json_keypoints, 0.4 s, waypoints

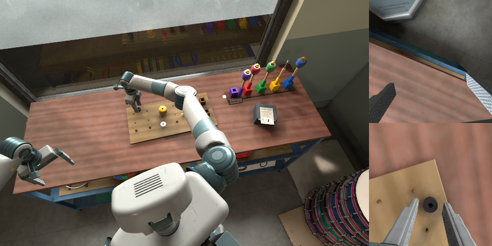R 751 -282 41, 0 0 -100, 59 -81 0, 44. L 570 235 252, 0 0 -100, 0 100 0, 128. Base. Camera -17 -4 1176, 37 -32 -87, -67 -74 -1
{"right": {"points": [751.5, -281.4, 161.4, 732.5, -255.9, 41.3, 769.9, -307.5, 41.4]}, "left": {"points": [570.6, 234.7, 372.4, 570.3, 308.8, 252.5, 570.3, 160.8, 252.4]}, "base": [0.0, 0.0, 0.000]}

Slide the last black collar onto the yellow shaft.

{"right": {"points": [750.9, -282.6, 146.4, 732.3, -256.7, 26.4, 769.6, -308.4, 26.4]}, "left": {"points": [570.4, 234.7, 372.4, 570.2, 308.9, 252.6, 570.3, 160.9, 252.3]}}
